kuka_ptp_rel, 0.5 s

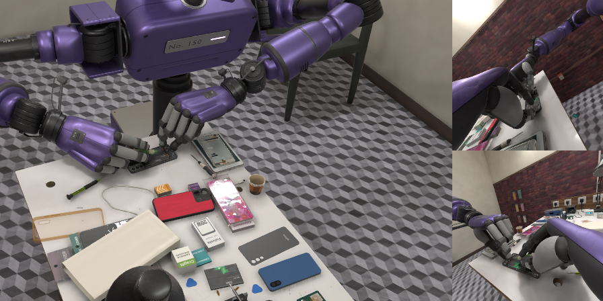R joints 115 103 -92 130 142 -34 -4, 602 -387 46, -2 79 -61, 94 23 27, 0, tips 26 72 216, 41 92 218, 11 97 219, -18 76 98, -39 73 89. L joints 140 13 -111 112 41 -4 72, 598 -280 33, 4 -49 -87, -6 87 -49, 0, tips 26 -64 215, 37 -101 220, 11 -78 116, -17 -73 103, -38 -71 93. Torso joints 93. Camera 1810 -852 1126, -65 42 -64, 48 87 8

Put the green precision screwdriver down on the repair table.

R: PTP_REL {A1 -0.78, A2 -0.75, A3 4.03, A4 1.32, A5 -6.44, A6 -0.86, A7 7.38}
L: PTP_REL {A1 -0.03, A2 -0.13, A3 -0.03, A4 -0.15, A5 0.01, A6 0.05, A7 0.01}
L: SET_thumb({thumb_x 2.1, thumb_y -8.7, thumb_z 2.5})
